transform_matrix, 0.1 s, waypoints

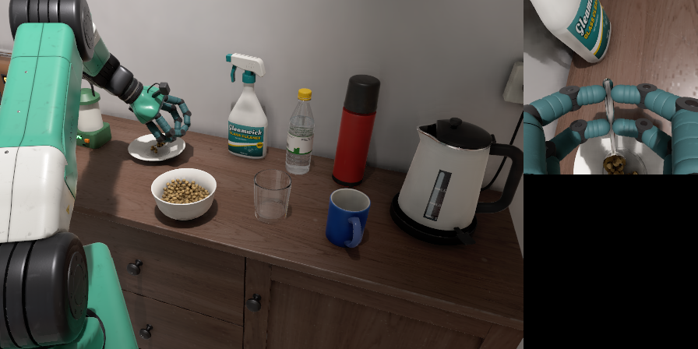R 410 549 85, 70 -14 -70, -53 -76 -38, 4, tips 18 -11 131, 18 8 130, -18 9 130, -18 -9 131. Camera 139 -381 579, 40 74 -54, 89 -45 4
matrix: 0.480 -0.528 0.700 0.410 -0.635 -0.760 -0.137 0.549 0.605 -0.379 -0.700 0.085; gripper: 0.004; thumb: 0.018 -0.011 0.131; index: 0.018 0.008 0.130; middle: -0.018 0.009 0.130; ring: -0.018 -0.009 0.131

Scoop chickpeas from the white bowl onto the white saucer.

matrix: 0.419 -0.450 0.788 0.408 -0.596 -0.791 -0.135 0.553 0.685 -0.413 -0.600 0.105; gripper: 0.000; thumb: 0.018 -0.007 0.128; index: 0.018 0.002 0.127; middle: -0.018 0.005 0.128; ring: -0.018 -0.005 0.128
